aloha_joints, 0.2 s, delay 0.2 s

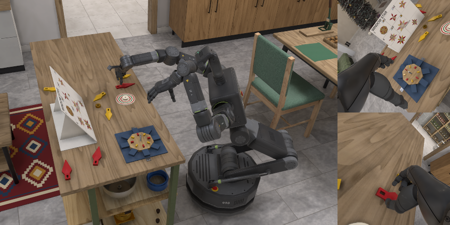R joints 130 7 -104 44 73 -97 93, 757 -170 830, 0 0 -100, 48 -88 0, 23, tips 15 20 124, 15 73 125, 6 44 75, -10 40 66, -21 39 60. L joints 163 60 -80 95 99 -111 37, 460 328 1082, 0 0 -100, -100 0 0, 96, tips 15 12 123, 21 -106 124, 4 -106 125, -13 -107 122, -28 -104 102. Torso joints 62. Base. Camera 419 1676 2103, 0 -77 -63, -100 -4 5
[2.845, 1.047, -1.394, 1.660, 1.731, -1.936, 0.653, 1.00, 0.015, 0.012, 0.123, 0.021, -0.106, 0.124, 0.004, -0.106, 0.125, -0.013, -0.107, 0.122, -0.028, -0.104, 0.102, 2.263, 0.125, -1.822, 0.765, 1.276, -1.691, 1.619, 0.24, 0.015, 0.020, 0.124, 0.015, 0.073, 0.125, 0.006, 0.044, 0.075, -0.010, 0.040, 0.066, -0.021, 0.039, 0.060, 0.062, 0.000, 0.000, 0.000]

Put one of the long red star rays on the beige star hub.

[2.845, 1.047, -1.394, 1.659, 1.731, -1.936, 0.653, 1.00, 0.015, 0.012, 0.123, 0.021, -0.106, 0.124, 0.004, -0.106, 0.125, -0.013, -0.107, 0.122, -0.028, -0.104, 0.102, 2.233, 0.150, -1.822, 0.825, 1.260, -1.678, 1.670, 0.24, 0.015, 0.020, 0.124, 0.015, 0.073, 0.125, 0.006, 0.044, 0.075, -0.010, 0.040, 0.065, -0.021, 0.039, 0.059, 0.062, 0.000, 0.000, 0.000]
